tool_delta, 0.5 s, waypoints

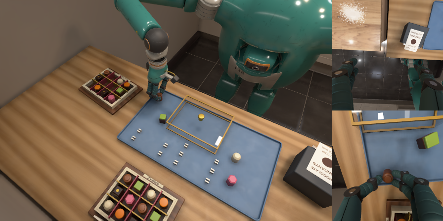R -34 576 519, -1 100 0, -55 0 -84, 18, tips 0 -19 146, 12 17 147, -12 15 147. L 602 319 189, 0 100 0, -85 0 52, 126, tips 0 75 145, 12 -74 147, -12 -74 147. Base. Camera 614, -1 80 60, 100 1 0

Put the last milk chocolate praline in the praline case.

R497501487500500500483t500507497i500495498m500497498 B500500500
